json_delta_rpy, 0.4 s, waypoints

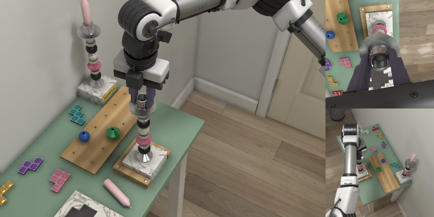R 742 201 269, 0 1 -100, -100 -2 0, 28. Camera 447 782 977, 26 -61 -75, -92 -40 1

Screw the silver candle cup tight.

{"arm": {"position": {"x": 0.9, "y": -0.9, "z": 0.0}, "rotation": {"roll": 0.0, "pitch": -0.2, "yaw": 2.0}, "grip": 0.35}}
